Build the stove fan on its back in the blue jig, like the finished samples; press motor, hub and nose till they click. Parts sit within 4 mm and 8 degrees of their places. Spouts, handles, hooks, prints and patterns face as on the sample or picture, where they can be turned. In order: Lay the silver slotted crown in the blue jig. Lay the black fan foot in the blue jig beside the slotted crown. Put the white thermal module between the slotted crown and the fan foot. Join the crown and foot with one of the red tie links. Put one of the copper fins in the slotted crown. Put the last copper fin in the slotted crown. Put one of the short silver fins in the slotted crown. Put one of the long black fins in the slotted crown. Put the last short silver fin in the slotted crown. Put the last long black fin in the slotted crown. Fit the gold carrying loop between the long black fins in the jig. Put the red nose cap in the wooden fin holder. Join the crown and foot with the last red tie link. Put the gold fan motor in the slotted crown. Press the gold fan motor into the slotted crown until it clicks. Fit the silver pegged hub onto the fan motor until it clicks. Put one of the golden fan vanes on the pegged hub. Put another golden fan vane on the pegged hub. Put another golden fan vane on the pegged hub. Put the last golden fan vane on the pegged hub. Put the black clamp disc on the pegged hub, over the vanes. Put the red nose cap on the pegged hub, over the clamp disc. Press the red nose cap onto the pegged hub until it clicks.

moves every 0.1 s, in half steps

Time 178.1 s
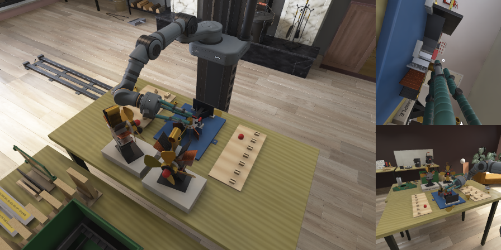C546 R501667419594518473533455583027e457620479

R500508500
R500514500
R500510500
R500504500
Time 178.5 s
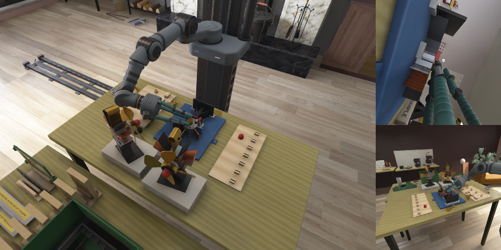C546 R501669419594518473533455583027e457621479

hold
hold
R500500500500500500510
hold
hold
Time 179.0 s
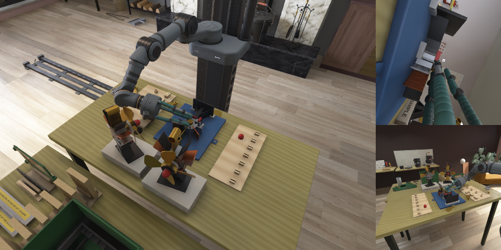C546 R501669419594518472533455583035e457622479

R500500500
hold
hold
hold
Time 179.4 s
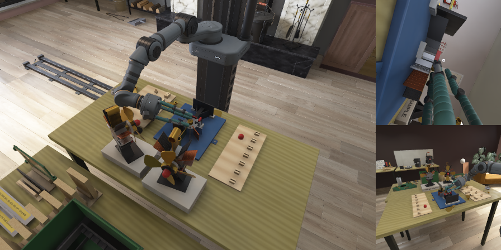C546 R501669419594518472533455583037e457621479

hold
hold
R500476500499500504500
R501454498503500510500
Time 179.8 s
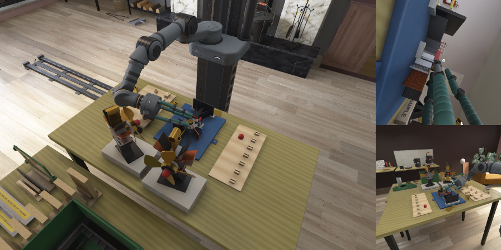C546 R501667418594519472533455583037e457619479

R503460500507500522500
R504482501510500534500
R506494499511500540500
R506498499510498541475
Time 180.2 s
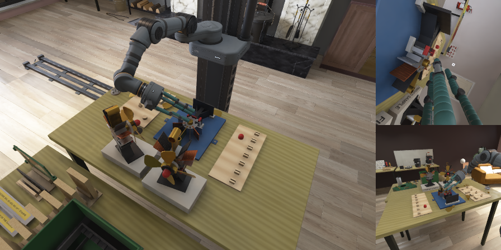C546 R501662418587541474543458580037e462600480

R503500500512498542500
R503502500513500541500
R503502500513500541500
R503502500512498542500
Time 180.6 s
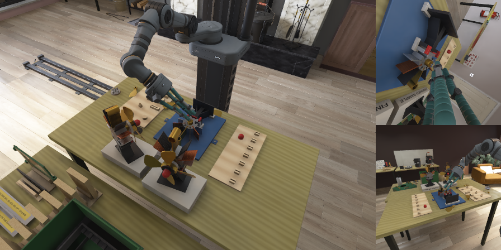C546 R502662418570568479555466576018e472585481

R503502500512498542500
R503504500513500541500
R500504500511500540500e553472498
R500504500511500540500
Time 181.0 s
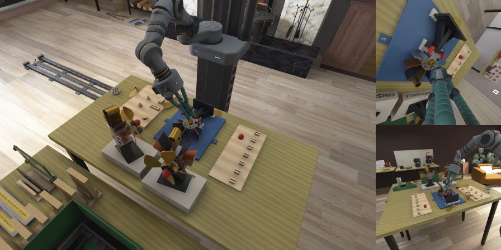C546 R502663418546588487563478574012e483576481

R500502500512500542500
R503504500512500542500
R503506500513500541500
R502506501512500538500
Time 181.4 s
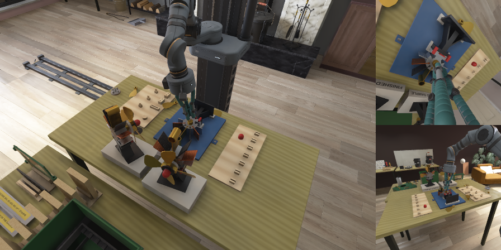C546 R503663418517598495568492573012e497573478

R500508500510500531500
R500510500507500522500
R499508502504500512500
hold
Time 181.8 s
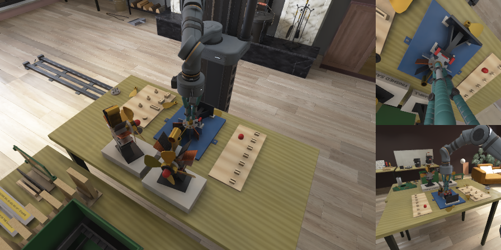C546 R503665418500600500569500573012e504573474

hold
hold
hold
hold
R501514498
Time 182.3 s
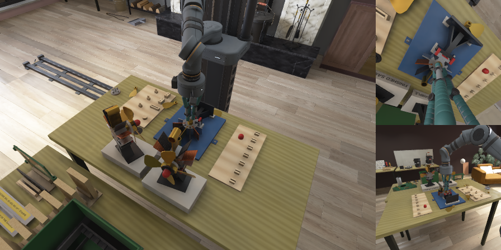C546 R503665418500600500569500573012e504573474

R503526500
R503526500
R500520500
R499522502
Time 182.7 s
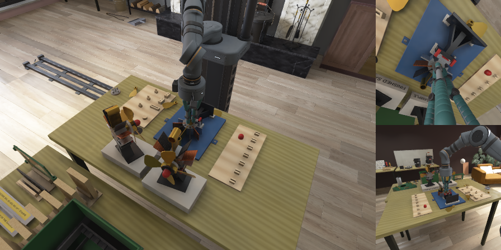C546 R503669418500600500569500573012e504575473

R499528502
R499536502
R499542502
R499544502
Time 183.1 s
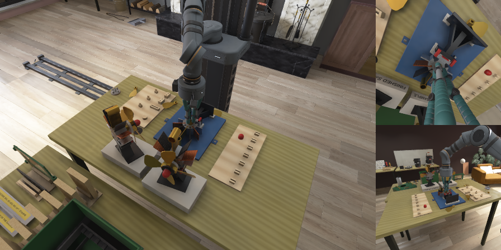C546 R503669418500600498569501573013e504575473

hold
hold
R499514502504500498504
R495482504
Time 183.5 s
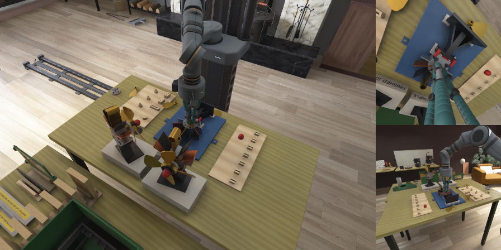C546 R503669418501600500569500573013e504575473

R474450516503502500500
R451426534500504500500
R430446551500504500500
R415476555500504500500
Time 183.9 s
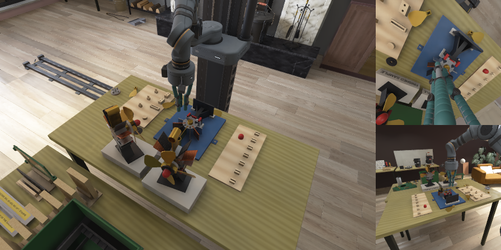C546 R491657426500600500570500571017e499568481

R410494559
R410498562502504501500e447488548
R412500563502504501503
R410502562500504500500
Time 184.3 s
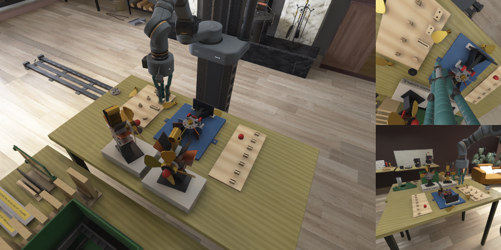C546 R474657438500600500572500569017e488564492

R410500559500504500500
R411500560503504500500
R410500562502504501500
R410500562500504500500
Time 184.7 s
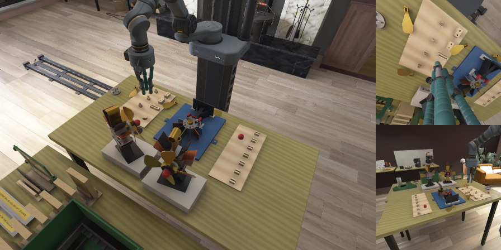C546 R452657453500600500574500567020e478562502

R410500562500504500500
R411500560502504501500
R410500559502504501500
R410500559502504501500
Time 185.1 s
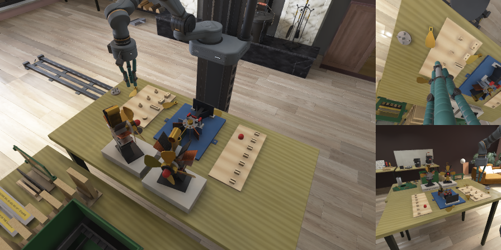C546 R432657467500600500576500565020e468563509

R410502562500504500500
R411504560500504500500
R413514558500504500500
R418528555500504503500
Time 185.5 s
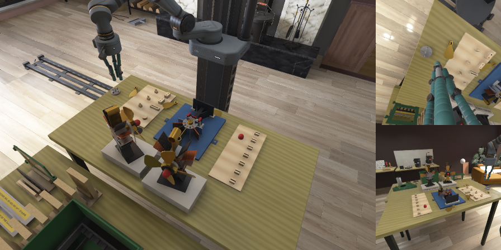C546 R413659480501600500578499562020e457567515

R436548543
R458562529
R479566512e472530505
R492558504
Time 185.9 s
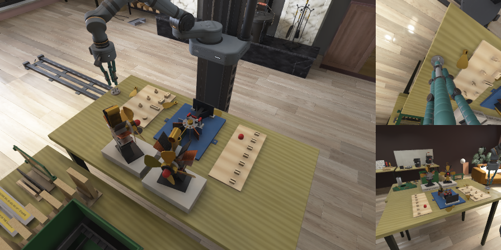C546 R405672486500600501579499562020e448573518

R500534500499502502500
hold
R502498497500500500500
R500498500
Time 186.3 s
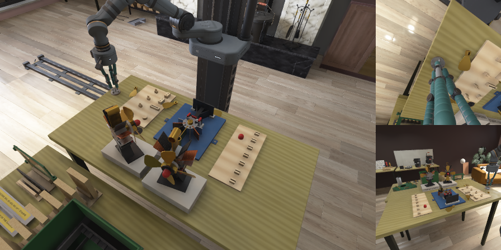C546 R405675485500600500579500561020e447575517

hold
R500504500
R500518500
R500532500
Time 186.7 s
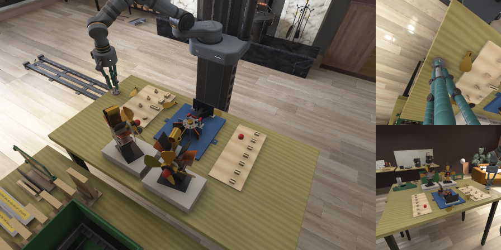C546 R405677486500600501579500561020e447576517

R500524500500498500500
R500508500
hold
hold
R498502499500500500480
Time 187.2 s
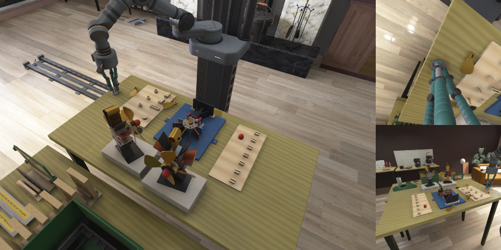C546 R405679486500600500578500562020e446577516

hold
hold
R500500500
hold
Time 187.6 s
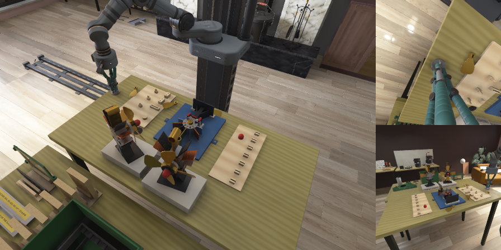C546 R405680486500600501578499562007e446577516

hold
R509474494
R520452485500502500500
R547452467
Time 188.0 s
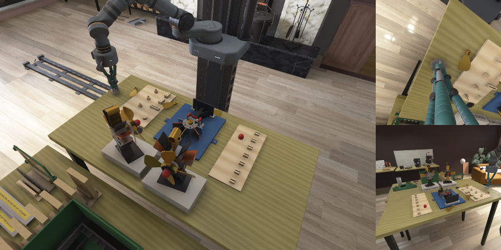C546 R407674484500600500579500562006e449574517

R571464454500504500500
R583474444500504500500
R586478440500504500500
R587482442501504498500
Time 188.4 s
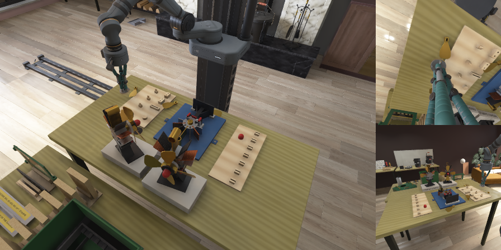C546 R424668472499600500580501559006e460567511

R587482442501504498500
R587482442500504500500
R587482442500504500500
R587480442500504497500
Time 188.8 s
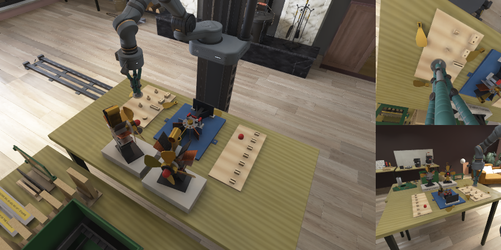C546 R443664459499600500582501557006e471564505

R586482440500504497500
R586482440500504500500e543502469
R587482442500504500500
R587480442
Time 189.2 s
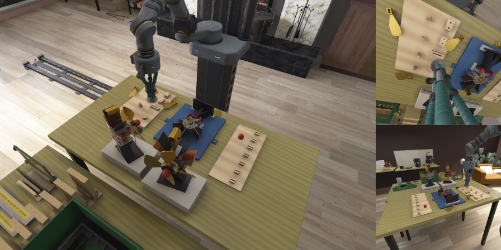C546 R462659446499600501584500554006e481564497

R586480440498504499500
R586482440500504500500
R587482442500504500500
R587484442500504500500
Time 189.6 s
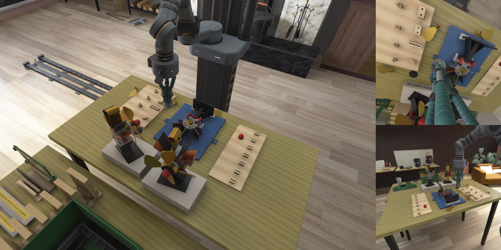C546 R481655433500600501586500552006e492565488

R586486440500504500500
R585494442498504499500
R577508446497504500500
R552526463
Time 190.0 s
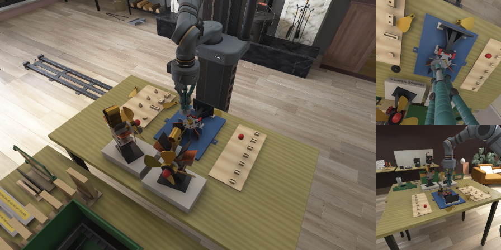C546 R499654421499600500587500549006e503569478

R528538481
R510526492
R501508498
hold
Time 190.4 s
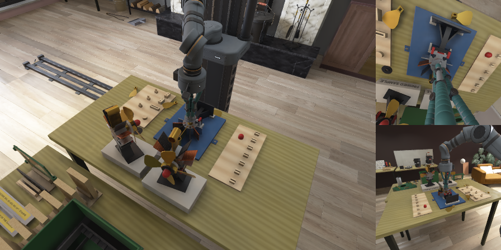C546 R503660418499600500587501549006e505571475

hold
R500506500
R500510500501502498500
R500510500
